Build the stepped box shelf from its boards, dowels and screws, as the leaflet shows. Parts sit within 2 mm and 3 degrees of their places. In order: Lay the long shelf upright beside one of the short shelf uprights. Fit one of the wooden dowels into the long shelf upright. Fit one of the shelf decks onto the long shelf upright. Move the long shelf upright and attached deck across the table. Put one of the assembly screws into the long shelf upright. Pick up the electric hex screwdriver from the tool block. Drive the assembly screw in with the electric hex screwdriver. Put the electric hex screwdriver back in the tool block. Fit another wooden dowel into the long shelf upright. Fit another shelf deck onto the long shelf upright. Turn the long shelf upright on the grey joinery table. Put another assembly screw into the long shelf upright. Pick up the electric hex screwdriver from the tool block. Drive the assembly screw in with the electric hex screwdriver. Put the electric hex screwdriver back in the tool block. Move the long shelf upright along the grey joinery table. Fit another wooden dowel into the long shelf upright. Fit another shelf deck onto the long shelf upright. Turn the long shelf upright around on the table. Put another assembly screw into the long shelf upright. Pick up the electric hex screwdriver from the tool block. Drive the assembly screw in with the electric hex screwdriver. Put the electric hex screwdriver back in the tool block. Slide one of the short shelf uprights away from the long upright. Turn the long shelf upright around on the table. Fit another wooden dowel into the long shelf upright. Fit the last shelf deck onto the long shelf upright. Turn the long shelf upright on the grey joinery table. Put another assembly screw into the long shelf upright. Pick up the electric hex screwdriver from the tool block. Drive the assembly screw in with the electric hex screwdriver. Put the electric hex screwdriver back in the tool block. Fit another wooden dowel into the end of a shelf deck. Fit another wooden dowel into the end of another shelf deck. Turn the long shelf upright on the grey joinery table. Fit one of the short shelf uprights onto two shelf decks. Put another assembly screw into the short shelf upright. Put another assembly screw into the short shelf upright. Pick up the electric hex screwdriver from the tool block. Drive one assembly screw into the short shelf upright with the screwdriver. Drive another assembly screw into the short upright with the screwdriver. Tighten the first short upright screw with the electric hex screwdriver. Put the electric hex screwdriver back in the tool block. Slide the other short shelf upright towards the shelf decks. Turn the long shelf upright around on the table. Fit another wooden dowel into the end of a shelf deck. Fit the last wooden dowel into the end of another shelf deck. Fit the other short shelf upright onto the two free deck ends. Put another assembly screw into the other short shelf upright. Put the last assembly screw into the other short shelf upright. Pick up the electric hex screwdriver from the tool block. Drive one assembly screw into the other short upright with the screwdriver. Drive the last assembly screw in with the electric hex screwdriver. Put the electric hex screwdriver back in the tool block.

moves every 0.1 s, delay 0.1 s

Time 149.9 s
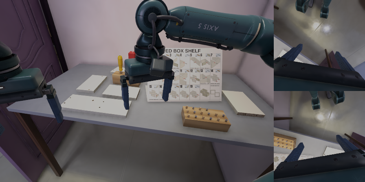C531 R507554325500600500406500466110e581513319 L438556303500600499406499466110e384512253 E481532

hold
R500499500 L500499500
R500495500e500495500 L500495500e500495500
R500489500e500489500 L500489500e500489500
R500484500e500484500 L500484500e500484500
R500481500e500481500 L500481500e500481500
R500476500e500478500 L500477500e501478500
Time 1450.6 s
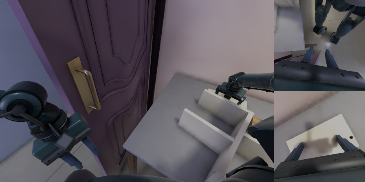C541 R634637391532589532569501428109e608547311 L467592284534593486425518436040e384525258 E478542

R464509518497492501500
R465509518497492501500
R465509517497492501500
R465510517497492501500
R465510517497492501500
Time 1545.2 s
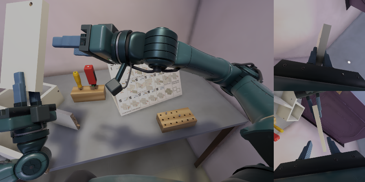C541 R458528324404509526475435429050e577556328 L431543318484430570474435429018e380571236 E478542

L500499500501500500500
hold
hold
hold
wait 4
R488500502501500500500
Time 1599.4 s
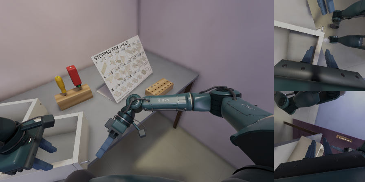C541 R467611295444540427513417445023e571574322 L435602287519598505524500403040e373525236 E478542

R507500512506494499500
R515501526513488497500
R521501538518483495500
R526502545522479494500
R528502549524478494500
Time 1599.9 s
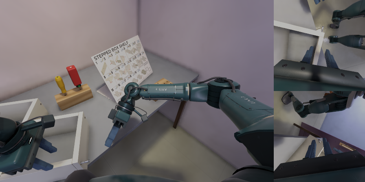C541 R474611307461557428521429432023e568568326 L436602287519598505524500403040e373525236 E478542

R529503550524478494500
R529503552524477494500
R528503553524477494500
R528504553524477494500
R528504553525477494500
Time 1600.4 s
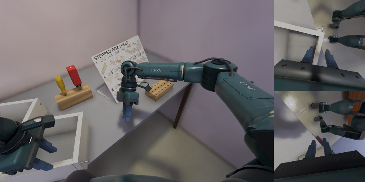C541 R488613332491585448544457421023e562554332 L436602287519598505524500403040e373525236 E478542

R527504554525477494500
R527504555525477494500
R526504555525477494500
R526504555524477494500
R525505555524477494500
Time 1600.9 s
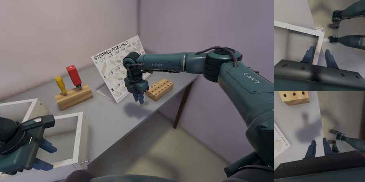C541 R503615364515599497575487435023e562546333 L436602287519598505524500403040e373525236 E478542

R525505555525477495500
R523504554525477495500
R523504554525477495500
R522505553524477495500e515500497
R521506550523478495500
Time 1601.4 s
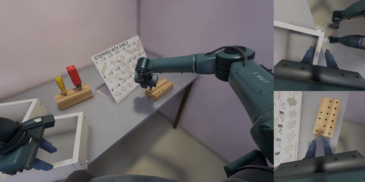C541 R516617394515587547595500469023e569545332 L436602288519598505524500403040e373525236 E478542

R516504542519482496500
R511504529514487497500
R506502515508492499500
hold
R499501500501499500500
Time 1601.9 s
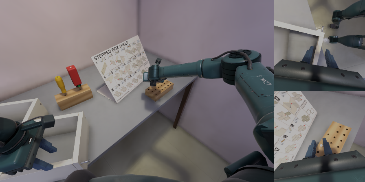C541 R523618410506571570600500492023e574547330 L436602287519598505524500403040e373525236 E478542

hold
R500501500
hold
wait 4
R500509500
R500517500500500501500
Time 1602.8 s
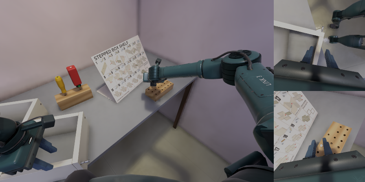C541 R523618410506571571600499493023e574547330 L436602287519598505524500403040e373525236 E478542

R500518500
R500514500
R500512500
R500511500
R500507500
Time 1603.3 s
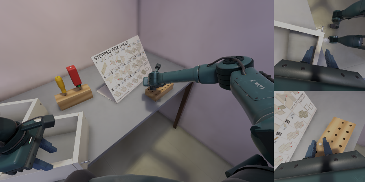C541 R523626410505571571600500493023e572551330 L436602288519598505524500403040e373525236 E478542

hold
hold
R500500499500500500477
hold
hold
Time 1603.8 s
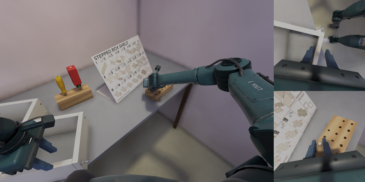C541 R523628410505571571600500493017e572552330 L436602287519598505524500403040e373525236 E478542

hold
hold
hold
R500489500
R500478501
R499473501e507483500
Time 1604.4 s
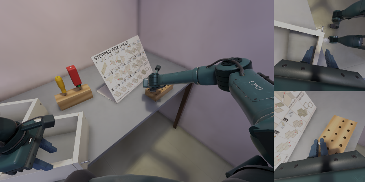C541 R523627410505571571600500493008e572552330 L436602287519598505524500403040e373525236 E478542

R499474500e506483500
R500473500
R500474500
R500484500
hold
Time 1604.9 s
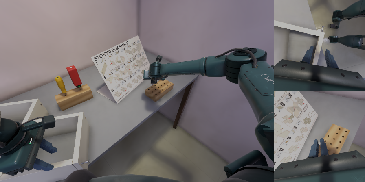C541 R523614410505571571600500493008e576544330 L436603288519598505524500403040e373525237 E478542

hold
R495491490496503504500 L490497509499500503500
R489482477491507508500 L479494520498500507500
R482476466485512512500 L470493530497500510500
R476478460481515515500 L464493536497500511500
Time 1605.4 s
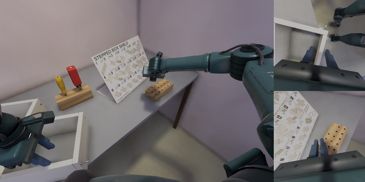C541 R522609407504574568599504490008e578542329 L433602290516599504524500403040e374524239 E478542

R469483460479516517500e495490503 L460494539497501512500
R464491462479516518500e490495504 L460496539497500513500
R460500466478517518500e485501505 L460499540498500513500
R458508470478517518500 L460501540498500513500
R455515473479516519500 L460504539497500513500e519501529
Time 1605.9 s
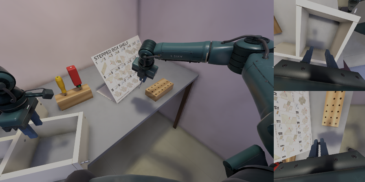C541 R504600385492594534586524455008e575538331 L410599312492600497524499403040e380521251 E478542

R454519474479516519500 L463506537498500513500e521502530
R453523476479516518500 L470506529498501511500
R452525477479517518500 L478505521499501508500
R452526476480517519500 L487503511
R454526476480516519500
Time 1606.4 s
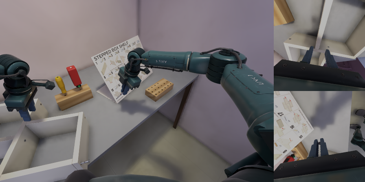C541 R479611371465594502558523422008e563549332 L393601329473596493523499403040e390524265 E478542

R456525475480516518500
R459522475481516517500
R468516478484513514500
R478511483489509511500
R489505491494505506500
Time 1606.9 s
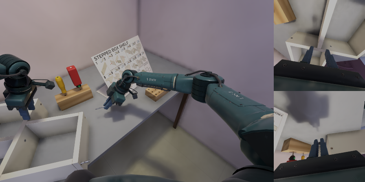C541 R458623359438577486530506405008e556566329 L392601330472596493523500403040e390524265 E478542

hold
hold
hold
hold
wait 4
L500512499500500501500
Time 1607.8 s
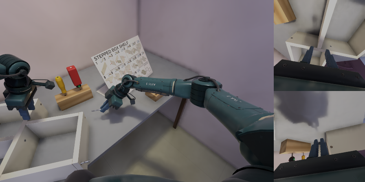C541 R454624356432571484523500403008e556568328 L392601330472596493523500403040e390524265 E478542

L500524498
L500531498500499501500
L500533499
L500534500
L500533500
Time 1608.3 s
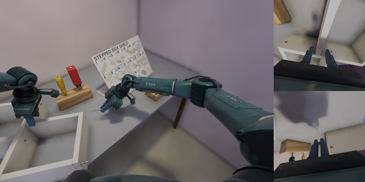C541 R454624356432571484523500403008e556568328 L392614329470595493524500403040e391530267 E478542

L500529500
L500523500
L500513500
hold
hold
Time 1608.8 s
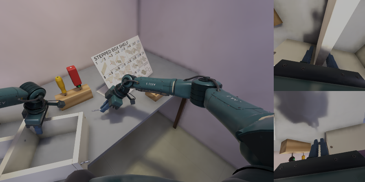C541 R454624356432571484523500403008e556568328 L392627329470595493524500403040e392538269 E478542

hold
L500499500500500500460
hold
hold
hold
hold
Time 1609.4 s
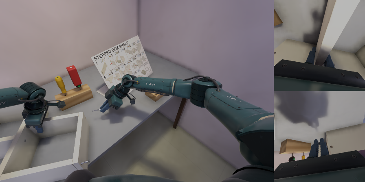C541 R454624356432571484523500403008e556568328 L392627329470595493524500403024e392538269 E478542

hold
hold
hold
hold
hold
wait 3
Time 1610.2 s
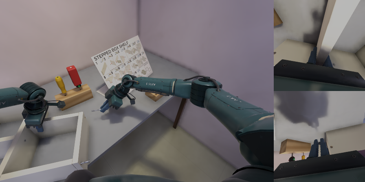C541 R454624356432571484523500403008e556568328 L392627329470595493524500403018e392538269 E478542

hold
R499499490500500501500
R499497479
R500496475501500501500
R499496478
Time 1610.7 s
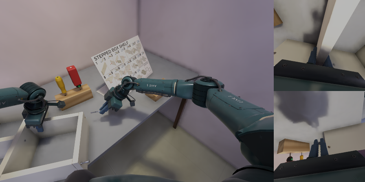C541 R454624351431571484523501403008e558568328 L392627329470595493524500403018e392538269 E478542

R495497484500500501500
R491498491
R490500495
R491500498
R495500499
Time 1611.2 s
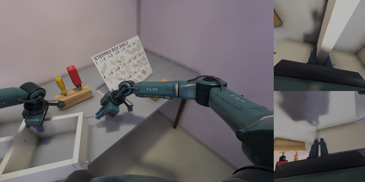C541 R451623344430570484523501403008e559568328 L392627329470595493524500403018e392538269 E478542

hold
hold
R498500499
R495500499 L501500500
R494500499
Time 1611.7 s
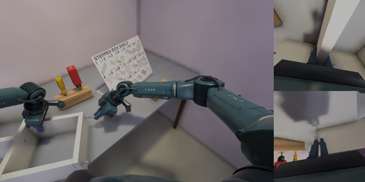C541 R449623343430570485523502403008e558568328 L392627329470595493524500403018e392538269 E478542

R493499498
R491499498 L502500500
R489499497
R489499496 L505500501
R488499495
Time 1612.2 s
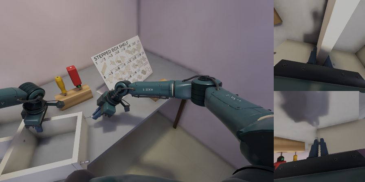C541 R448623344431571485523502403008e556567328 L391627329470595493525500403018e392538269 E478542

R488499494
hold
hold
hold
R500500500 L502500501
R501500500500500500515 L501500500499500500522
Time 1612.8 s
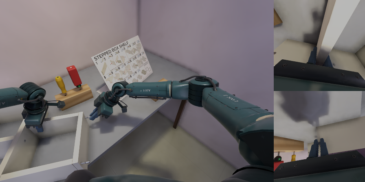C541 R445623342430570485523502403008e554568328 L391627329470595493524500403018e392538269 E478542

hold
hold
hold
hold
hold
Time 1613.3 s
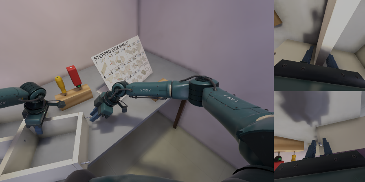C541 R445623342430570485523502403023e554568328 L392627329470595492524500403040e393538269 E478542

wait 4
R501500500 L500498500
R508497502 L500486500
R515493503 L499471500
R518485504 L500458501
R517480504 L500452500e496471492
R513480504 L500458500
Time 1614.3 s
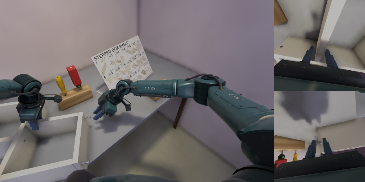C541 R449621343430570485523502403023e559566328 L391619329470595492524500403040e391532267 E478542

R509484502 L500469500
R505491501 L500484500
hold
hold
hold
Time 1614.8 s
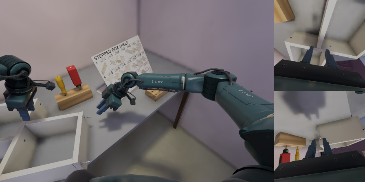C541 R455612345430570485523502403023e564562329 L392602329470595492524500403040e390524265 E478542

hold
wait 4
R496488497
R491474493
R485463489
R481461486
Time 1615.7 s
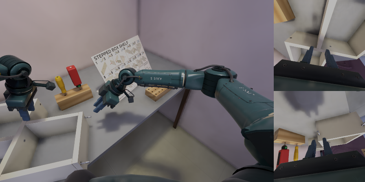C541 R452605343430570485523502403023e563560330 L392602329470595492524500403040e390524265 E478542

R480468486
R483480487
R491491493
R497497498
hold
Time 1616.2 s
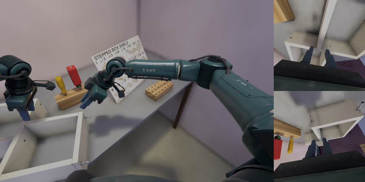C541 R445593337431570485523502403023e558553332 L392602329470595492524500403040e390524265 E478542

R500500500
B500500501
B501497510
B502493527
B503488544
B505485557
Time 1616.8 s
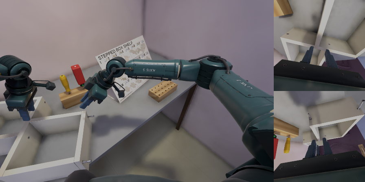C541 R444593337430570485523502403023e559553331 L392602329470595492524499403040e390524267 E478542

B505483562
B505484560
B504486551
B503490537
B502495519
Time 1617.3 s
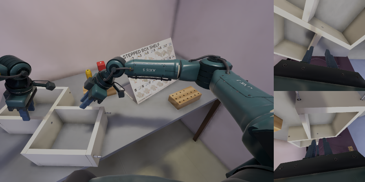C541 R444593337431570485523502403023e558553331 L392602329470595492524500403040e390524266 E478542

hold
hold
hold
hold
R504498504506496496540
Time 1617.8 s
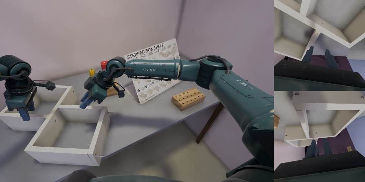C541 R444593337431570485523502403023e557553333 L392602329470595492524500403040e390524265 E478542

R507496508513491492540
R509495512519487489540
R510496515523484487534
R510497518525483486500
R509498520525483485500
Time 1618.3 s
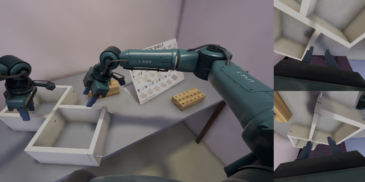C541 R449591343446584496545525414058e554545334 L392602329470595492524500403040e390524265 E478542

R508500522525483485500
R507502524525484486500
R507503524525484486500
R506504525525483486500
R506504526525483486500
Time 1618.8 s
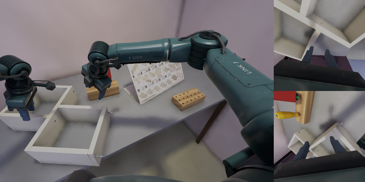C541 R452592354465591522574541446070e547536334 L392602329470595492524500403040e390524265 E478542

R507505526525483486500
R508505526525483486500e493491499
R509506525525483486500e495492499
R510505525525483486500e499493499
R512506524524483486500
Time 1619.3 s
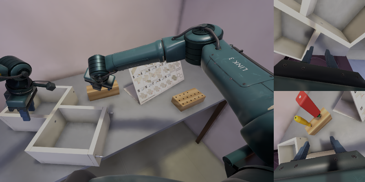C541 R457595369476579557595531497070e543531333 L392602329470595492524500403040e390524265 E478542

R514504522524484487500
R516504520523484488500
R514503516519487489500
R511502511514491492500
R506501506508495496500
